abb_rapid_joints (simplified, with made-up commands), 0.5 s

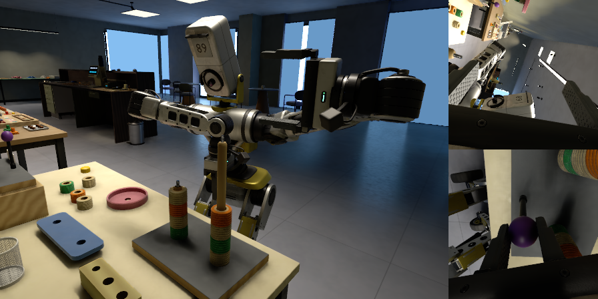R joints 107 -12 -96 86 -73 82 1, 314 145 171, 0 0 -100, 100 9 0, 33. L joints -55 129 51 39 26 108 -161, 479 343 499, -1 -100 2, 14 2 99, 110. Torso joints 280. Base. Camera 972 534 533, -83 -47 -28, -50 87 2
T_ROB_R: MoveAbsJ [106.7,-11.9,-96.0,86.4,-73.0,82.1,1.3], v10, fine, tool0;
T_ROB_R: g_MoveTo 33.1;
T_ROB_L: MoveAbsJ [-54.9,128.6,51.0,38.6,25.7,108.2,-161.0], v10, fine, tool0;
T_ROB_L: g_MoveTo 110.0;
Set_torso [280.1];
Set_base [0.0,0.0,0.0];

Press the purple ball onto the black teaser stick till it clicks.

T_ROB_R: MoveAbsJ [106.0,-11.9,-96.6,86.7,-73.6,81.4,1.5], v10, fine, tool0;
T_ROB_R: g_MoveTo 23.1;
